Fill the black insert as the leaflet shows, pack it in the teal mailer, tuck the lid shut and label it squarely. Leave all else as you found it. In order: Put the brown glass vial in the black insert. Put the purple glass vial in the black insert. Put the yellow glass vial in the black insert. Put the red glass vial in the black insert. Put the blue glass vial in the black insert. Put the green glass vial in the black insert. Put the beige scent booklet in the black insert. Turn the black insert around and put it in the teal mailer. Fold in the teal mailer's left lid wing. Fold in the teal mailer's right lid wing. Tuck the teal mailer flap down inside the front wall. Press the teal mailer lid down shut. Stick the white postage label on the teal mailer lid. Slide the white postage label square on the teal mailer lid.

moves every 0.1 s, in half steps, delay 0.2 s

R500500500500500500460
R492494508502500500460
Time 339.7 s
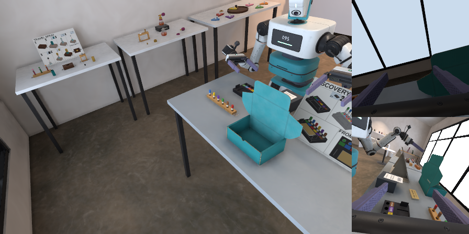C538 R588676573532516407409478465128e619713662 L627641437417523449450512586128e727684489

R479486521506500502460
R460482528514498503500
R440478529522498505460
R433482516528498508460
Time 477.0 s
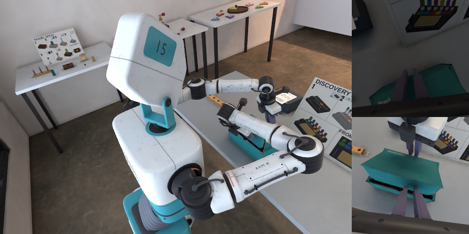C538 R560690440545583534561500420016e572627356 L594701466522597505526499404015e505639476

R496524498
R500514500
hold
hold
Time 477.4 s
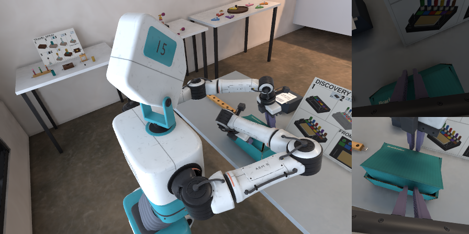C538 R559695439545583534561500421016e572629356 L594701466522597505526499404015e505639476

R496498498 L492500504
R490488495 L491484514
R490464495e496472498 L492458530
R494442498 L488440541500502498500
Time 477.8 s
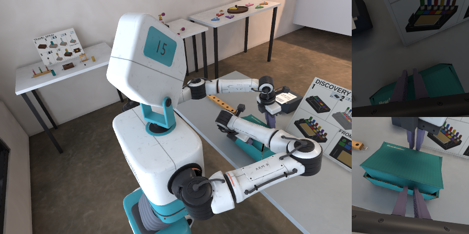C538 R558695439545583534561500421016e572629356 L593701467521598505526500403016e505639477

R508438508500502502500 L473442557502504492500
R525452521 L456450568503506488500
R540476534498500502500 L448456571503506486500
R548496539496500504500 L444456571503508484500
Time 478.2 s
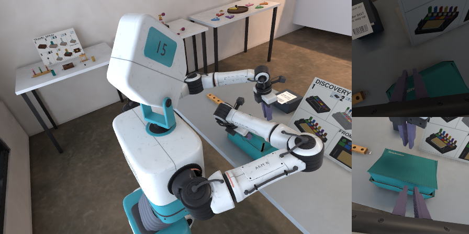C538 R558683440544583534560500420016e571622356 L588689477525597506524500403016e496634489

R536516528 L442456573503508482500
R517528517 L444458571503508484500
R502534506 L455466555503506488500
R494538498 L468476538500504492500
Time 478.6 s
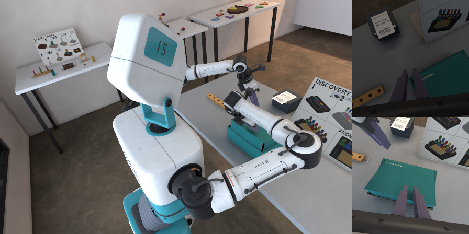C538 R567684447543585532560500420016e571625358 L576679493538592507518500402016e476633506

R492540494 L485490521500502496500
R492536496
R494530496
R496524498 L500500498
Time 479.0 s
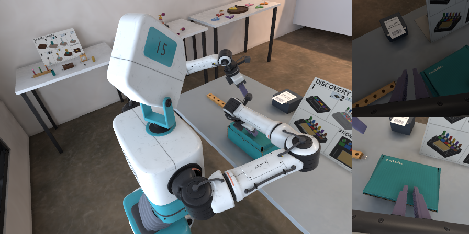C538 R566691447543584532560500420016e572629359 L570674501543590507516500401016e469634510

R498520498
R500514500
R500508500
hold
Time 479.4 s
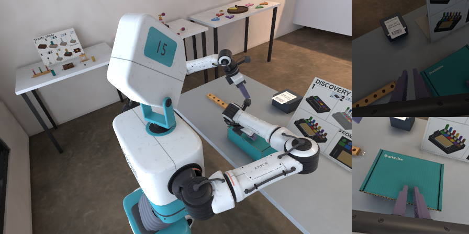C538 R565696446543584532560500420016e572631359 L570674500543590507516500401016e469634510

hold
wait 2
L502502502
hold
hold
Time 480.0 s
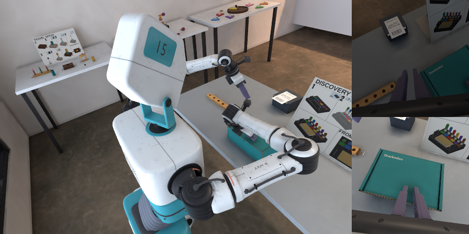C538 R565696446543584533560500420016e572631359 L570674500543590507516500401016e470634510

hold
R496484496
R492460494e498472494
R492444494e496462494
R490450493
